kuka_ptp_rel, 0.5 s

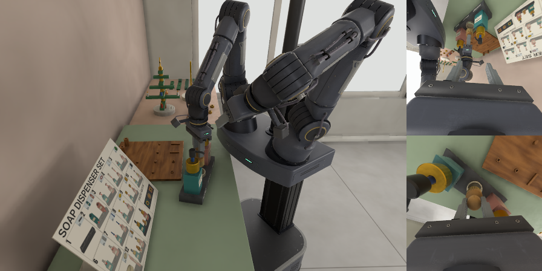R joints -63 41 -39 115 11 42 22, 358 -31 141, 0 0 -100, -3 -100 0, 30. L joints -24 6 -36 96 28 86 75, 393 187 378, 0 -71 -70, 100 0 -1, 55. Torso joints 519. Base. Camera 768 644 672, -47 -73 -50, -84 54 0

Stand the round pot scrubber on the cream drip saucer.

R: PTP_REL {A1 2.49, A2 3.39, A3 2.14, A4 0.48, A5 1.42, A6 -3.85, A7 -1.04}
R: GRIP(20.3)
L: PTP_REL {A1 0.02, A2 -0.06, A3 -0.02, A4 0.03, A5 -0.02, A6 0.02, A7 -0.03}
